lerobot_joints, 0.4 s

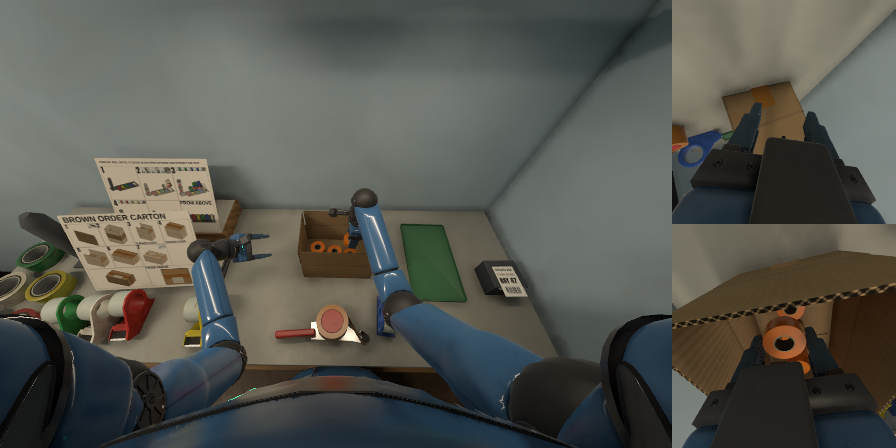R joints -15 27 83 5 -105 107, 588 -59 137, 7 11 -99, -100 1 -7, 57. L joints 27 10 92 50 -88 65, 560 265 125, 48 -61 -63, 85 14 51, 60. Torso joints 785. Base. Head 0 52. Camera 106 0 844, 61 0 -79, 0 -100 0
{"right_j1.pos": -14.9, "right_j2.pos": 27.1, "right_j3.pos": 83.3, "right_j4.pos": 5.3, "right_j5.pos": -104.6, "right_j6.pos": 107.0, "right_grip.pos": 61, "left_j1.pos": 26.5, "left_j2.pos": 9.6, "left_j3.pos": 92.0, "left_j4.pos": 49.9, "left_j5.pos": -88.2, "left_j6.pos": 65.1, "left_grip.pos": 64, "t1.pos": 784.9, "forward.pos": 0.0, "left.pos": 0.0, "turn_left.pos": 0.0, "pan.pos": 0.0, "tilt.pos": 52.1}

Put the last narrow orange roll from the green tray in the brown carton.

{"right_j1.pos": -14.9, "right_j2.pos": 26.8, "right_j3.pos": 71.6, "right_j4.pos": 5.8, "right_j5.pos": -96.1, "right_j6.pos": 107.0, "right_grip.pos": 52, "left_j1.pos": 26.5, "left_j2.pos": 9.6, "left_j3.pos": 92.1, "left_j4.pos": 49.9, "left_j5.pos": -88.3, "left_j6.pos": 65.1, "left_grip.pos": 64, "t1.pos": 784.9, "forward.pos": 0.0, "left.pos": 0.0, "turn_left.pos": 0.0, "pan.pos": 0.0, "tilt.pos": 52.1}
